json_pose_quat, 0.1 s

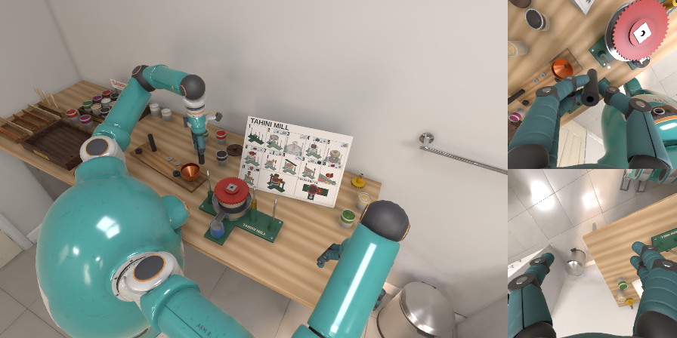R 400 -452 308, 1 0 -100, -14 99 0, 115, tips 0 -67 146, 12 65 147, -12 66 147. L 333 164 277, -1 1 -100, -27 -96 -1, 11, tips 0 15 145, 12 -12 147, -12 -14 146. Base. Camera 65 -546 926, 41 57 -71, 83 -55 3
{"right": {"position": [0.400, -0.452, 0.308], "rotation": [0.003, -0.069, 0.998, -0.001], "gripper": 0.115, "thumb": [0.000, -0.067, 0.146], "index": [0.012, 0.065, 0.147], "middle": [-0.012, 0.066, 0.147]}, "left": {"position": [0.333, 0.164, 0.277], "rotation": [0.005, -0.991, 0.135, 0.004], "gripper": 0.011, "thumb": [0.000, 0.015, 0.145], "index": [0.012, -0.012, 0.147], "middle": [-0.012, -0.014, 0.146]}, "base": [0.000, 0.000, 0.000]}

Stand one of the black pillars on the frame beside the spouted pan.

{"right": {"position": [0.399, -0.452, 0.308], "rotation": [0.004, -0.069, 0.998, 0.000]}, "left": {"position": [0.334, 0.132, 0.279], "rotation": [0.002, -0.991, 0.135, 0.002], "gripper": 0.000, "thumb": [0.000, 0.004, 0.141], "index": [0.012, -0.003, 0.143], "middle": [-0.012, -0.006, 0.143]}}
